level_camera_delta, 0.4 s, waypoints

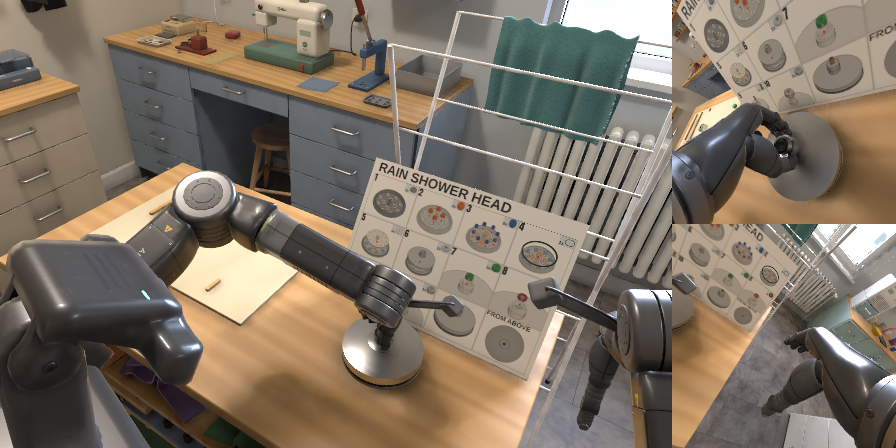R 331 494 372, 0 100 0, 55 0 84, 96, tips 15 -12 123, 21 106 124, 4 106 125, -13 107 122, -28 104 102. L 113 686 615, 0 100 1, -10 1 -99, 31, tips 15 -22 125, 24 -67 126, 6 -69 126, -10 -40 66, -21 -39 59. Base. Camera 748, 2 58 81, 100 -3 0

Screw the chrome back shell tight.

R500500500500500500500 L500503500500576501483t500482496i498508498m500507498r500500497l501500497 B500500500
